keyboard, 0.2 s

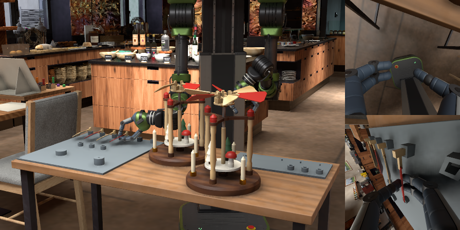R -228 507 1961, -80 60 9, 57 79 -23, 0, tips 0 -8 144, 12 5 146, -12 6 145. L 309 430 2022, -9 99 -14, -96 -4 29, 40, tips 0 29 129, 12 -28 131, -12 -28 130. Base. Camera 539, 0 21 98, 100 1 0

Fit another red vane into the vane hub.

R> r9
